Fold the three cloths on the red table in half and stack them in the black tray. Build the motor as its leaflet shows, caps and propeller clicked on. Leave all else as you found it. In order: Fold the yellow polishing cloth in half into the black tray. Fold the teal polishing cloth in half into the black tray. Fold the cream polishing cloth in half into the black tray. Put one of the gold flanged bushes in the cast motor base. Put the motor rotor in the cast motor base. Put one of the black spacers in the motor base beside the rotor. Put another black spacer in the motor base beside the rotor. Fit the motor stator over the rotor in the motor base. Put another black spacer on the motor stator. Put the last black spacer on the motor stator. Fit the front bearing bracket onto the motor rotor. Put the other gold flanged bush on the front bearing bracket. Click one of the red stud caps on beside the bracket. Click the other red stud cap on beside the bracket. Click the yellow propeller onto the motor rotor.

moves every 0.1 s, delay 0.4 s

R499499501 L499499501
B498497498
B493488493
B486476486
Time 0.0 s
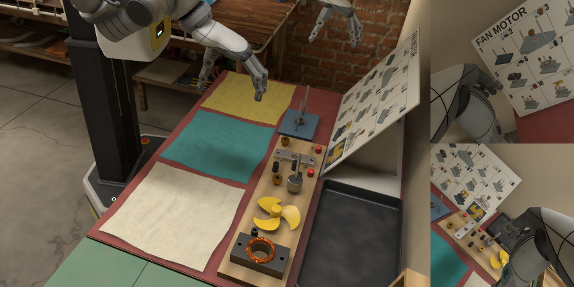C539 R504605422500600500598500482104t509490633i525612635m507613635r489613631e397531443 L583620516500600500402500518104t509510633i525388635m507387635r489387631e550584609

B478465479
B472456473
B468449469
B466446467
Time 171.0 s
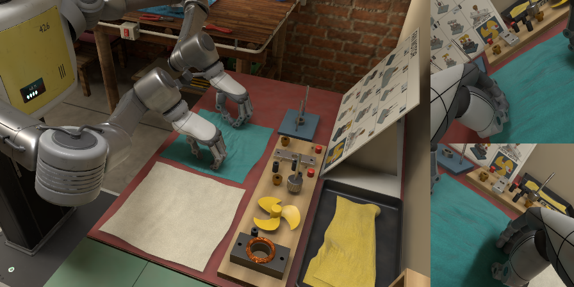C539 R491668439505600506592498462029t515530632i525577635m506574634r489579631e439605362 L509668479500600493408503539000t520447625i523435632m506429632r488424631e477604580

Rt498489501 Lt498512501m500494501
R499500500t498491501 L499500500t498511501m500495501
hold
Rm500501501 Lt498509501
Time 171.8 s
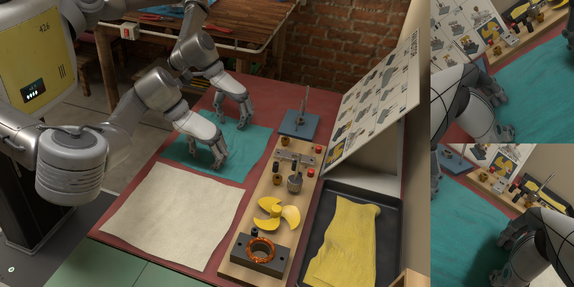C539 R492668439505600506592498462043t514521634i525578635m507582636r489580631e439605362 L509668478500600492408503538040t514476634i525421635m507418636r488421631e477604580

R495499501t501517498i499493499m499494498r500494500 L496499500m500503499
R496502500t500502499i500501500m500498499r500501500 L497502500t500498500m500503499
R498504500t500501500i500501501m500499500r500502500 L498504500t501496500m500502500
R499504500t499495501i500504501m500501501 L499505500t501495500
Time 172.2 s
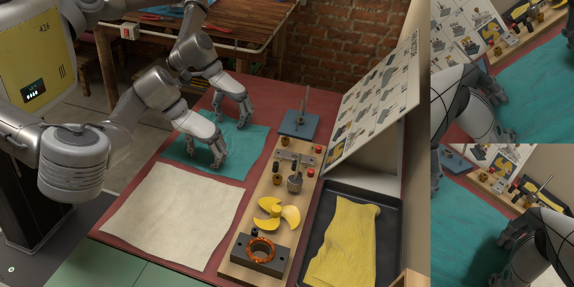C539 R491667439505600503592496462049t513516634i525579635m507583637r489580631e439604363 L508667479502600493408504538048t513482635i525420635m507416636r488420631e477604580

R499504500m500501500 L499506500t501495500
Ri500501500 Lt501494500
Rt500498501i500499500m500499500r500499500 Lt501496500i500501500m500502500r500501500
Rm500498500r500498500 Lt501494500i500502500r500502500
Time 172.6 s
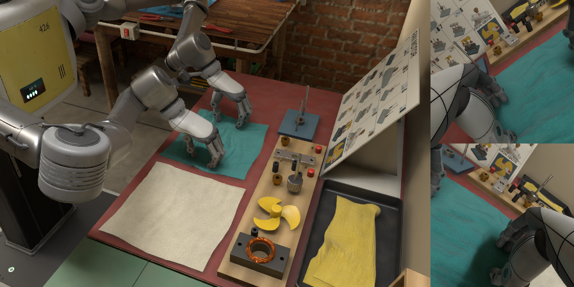C539 R490668440506600503592496462037t514524633i525577635m506579635r489578631e440605363 L507667479503600495408504539049t513484635i525420635m507419635r488420631e477604580

Lt501493499r500505500
Lt501485498i500506499m500503499r500506500
Lt502477495i499510498m500505498
Lt502474495i499510498m500506498
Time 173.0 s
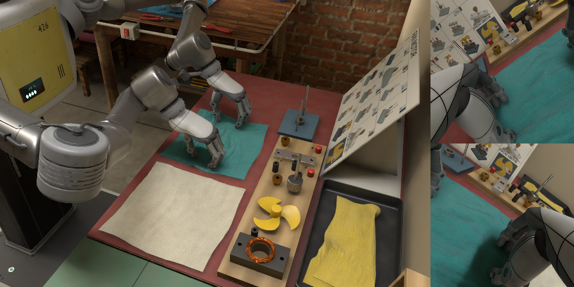C539 R490668440506600503592496462039t514525634i525579636m506580635r489580631e439605363 L507667479502600495408503539046t513483635i525420635m506420635r488420631e477604580

Rt500499500i500498500m500499500r500499500 Lt502477496m500504499r500502500
Rt500502500r500496500 Lt501482496i500504499m500503500r500503500
Rt500508499i500495499m500498500r500494500 Lt498509502i501494502m500498502r500499500
Rt500501500i500497500m500498500r500498500 Lt499505502i501495502r501500500
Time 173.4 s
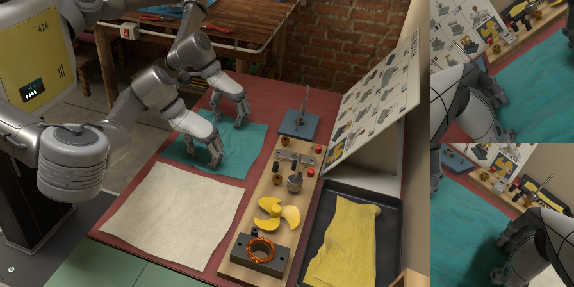C539 R490668440505600503592496462037t514525634i524578636m506578635r489578631e439605363 L507668479501600495408503539042t513482634i525425635m506423635r488425631e477604580

Rt500502500i500498500m500499500r500498500 Lt499498501i500500501m500500501r500503500
Rt501510498i500495499m500497499r500497500 Lt500490498i499507498m500502499
Rt500502500i501500500m500498500r500501500 Lt500493499i500506499m500502500r500504500
Rt500506499i500497499r500499500 Lt500496500i500502500r500503500
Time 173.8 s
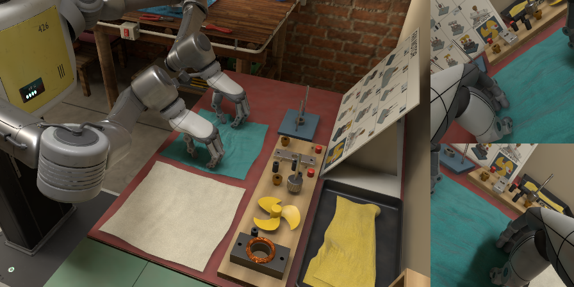C539 R490668440505600503592496462035t514525634i524575635m506577635r489575631e439605363 L507668479502600495408504539018t516465631i524433633m506429634r488428631e477605580

Rt500499501i500501501 Lt499498500
Ri500501500 Lt499500500r500503500
Rt500507499i500498500m500498500r500496500 Lt499500500i500499500
Rt500501500i500499500m500499500r500501500 Lt499501501i500499501
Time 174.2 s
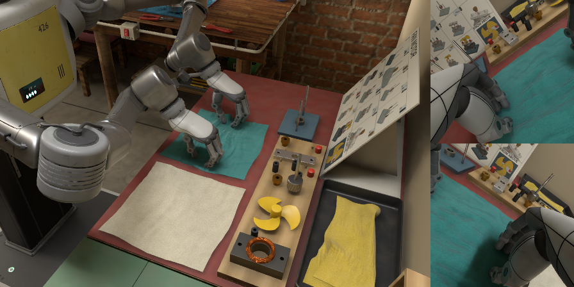C539 R489668440505600503592496462030t515526634i525571635m506574635r489572631e439605363 L507668479502600495408504539016t516464632i524435633m506430634r489431631e477605580

Rt500502500i500501500r500501500 Lt499502501i500498501
Rt501510498i500497499m500498499r500498500 Lm500499501
Rt500501500i500501500m500499500r500501500 Lm500500501
Rt500503500r500499500 Lt499502501
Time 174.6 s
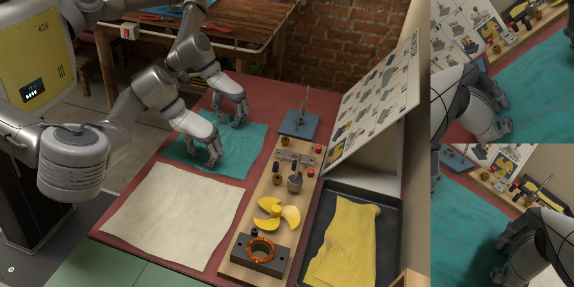C539 R490668440505600503592496462031t514526634i525572635m506573635r489571631e439605363 L507668479502600495408504539016t516464632i524434634m506430634r489434631e477604580

Rt501511498i500497500m500498500r500498500 Lr500501500
Rt502519496i499491498m500496499r500496500
Rt502523494i499489497m500495498r500496500
R501504499t500502501i500505501m500502501r500504500
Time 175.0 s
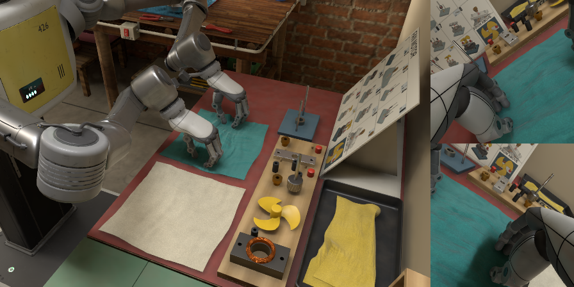C539 R489668440505600503592496462029t515526634i525570635m506571635r489571631e439605363 L507668479502600495408504539018t516465633i524432635m506430635r489435631e477604580

R500503499501501500500t498492502r500505500
R499502499503500500500m501506502
Rt497486503m501506502
Rt498491503i501501501m501503502r500499500 Li501500500
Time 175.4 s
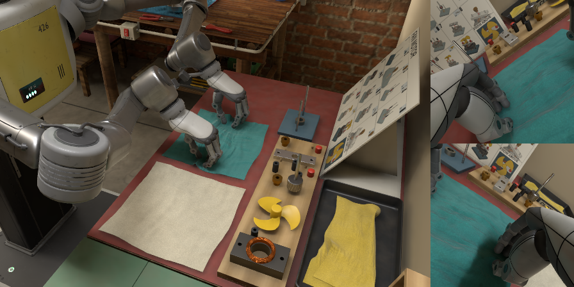C539 R490668440505600503592496462007t517541631i524562633m506568634r489567631e439605363 L507668479502600495408504539018t516465633i524432635m506431635r489436631e477604580

R498503500t499499501i500498500m500501501r500495500 Lt499503501r500499500
R498503500500500501500t500507498i499493498m500498500r500493500 Li500499500r500496500
Rt501511496i499491497m500496499r500493500 Li500498500r500494500
Rt500510497r500496500 Lt500502501i500501500m500501500r500497500
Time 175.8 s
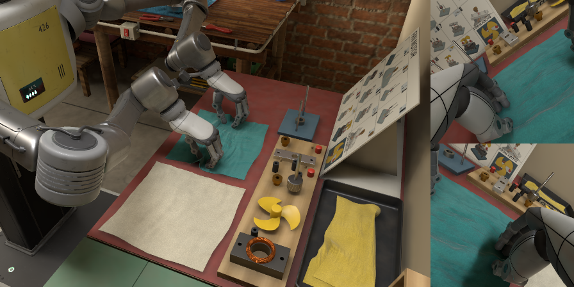C539 R490668440506600505592497462018t516536633i524571635m507569634r489572631e439606362 L507668479502600495408504539018t516465633i524432635m506431635r489436631e477604580

Rt500511496i500494498m499494498 Lt500499500r500502500
Rt500508498m499494499 Lt500491498i499507499m500503499r500505500
Rt499507498i499496499 Lt501483495i499510497m500505498r500505500
Rt499506498i499495499m500496500r500499500 Lt502481494i499510497m500506498
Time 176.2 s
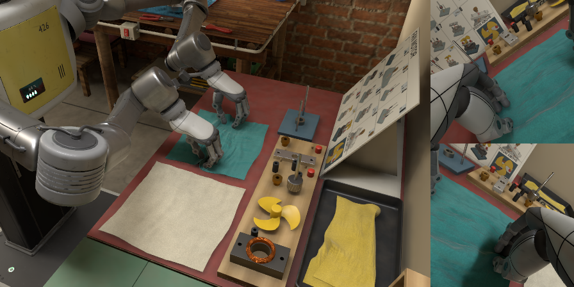C539 R490668440505600505592497462009t517542632i524565634m507569634r489566631e439606362 L507668479502600495408504539018t516465633i525431635m506431635r489432631e477604580

Rt500507497i499494498m500495499r500498500 L500504499500500500500t501482494m500505498r500502500
Rt500508497i499493498 Lt500492497i499504499m500504500r500502500
Rt500507498i500494499r500498500 Lt499494498r500502500
Rt499505498i500495499m500498500 Lt499495498
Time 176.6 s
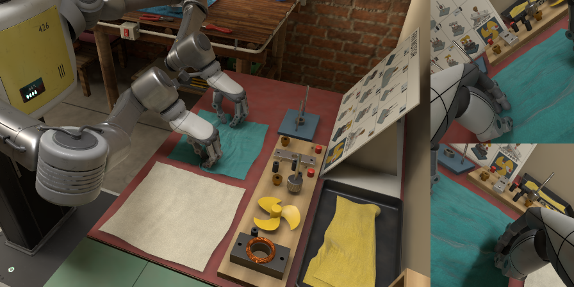C539 R490668440505600505592497462000t518548630i524563633m506566634r489564631e439606362 L507668479502600495408504539006t517459632i524440633m506434634r489436631e477604580

Rt499502499i500496499r500498500 Lt499498500i500503499r500502500
Rt499499501i500498500m500500501r500498500 Lt498502502i500501500m500502501r500502500
Rt499497501i500499500m500501501 L498502500t498505502i500500501m500501501
Rt498495502i500500501 Lt498505502r500502500
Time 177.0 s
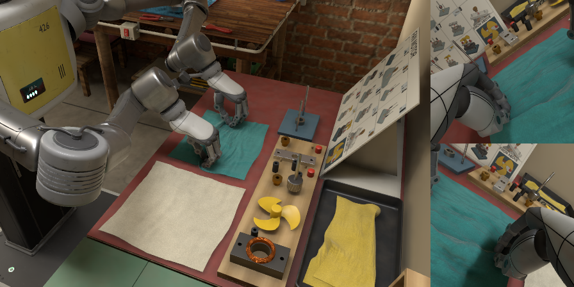C539 R490668440505600505592497462000t518548631i525562634m506562633r489562631e439606362 L508668479503600495408505539000t519450629i524441633m506437633r489438631e477605580

Rm500501501r500499500 Lt498505502r500502500
Rt499495502i500501501 Lt499504502i501499501
Rr500499500 Lt499504501
Lm500501501r500501500
Rt500503499i500498499m500499500r500499500 L498503500500500501500t499500500i500501499m500502500
Rt500509497i499495498m500498500 Lt500498500
